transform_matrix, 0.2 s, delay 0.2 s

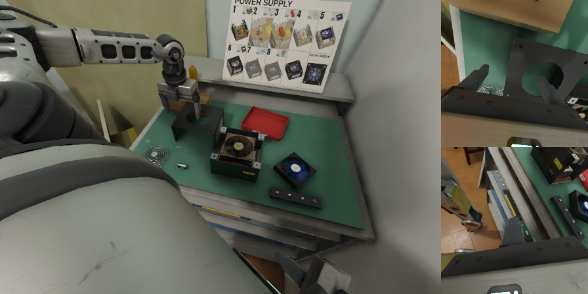R 231 -13 29, 17 76 -63, 86 20 47, 0. L 352 486 104, 0 0 -100, 49 -87 0, 104. Base. Head 44 51. Camera 95 53 506, 45 44 -78, 69 -72 0
right matrix: -0.480 0.862 0.165 0.231 0.619 0.199 0.759 -0.013 0.621 0.467 -0.629 0.029; gripper: 0.000
left matrix: 0.872 0.489 0.002 0.352 0.489 -0.872 0.004 0.486 0.004 -0.002 -1.000 0.104; gripper: 0.104
base: 0.000 0.000 0.000
head: 0.766 0.889

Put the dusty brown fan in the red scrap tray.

left matrix: 0.872 0.489 0.003 0.352 0.489 -0.872 0.003 0.486 0.004 -0.001 -1.000 0.111; gripper: 0.108
head: 0.764 0.888
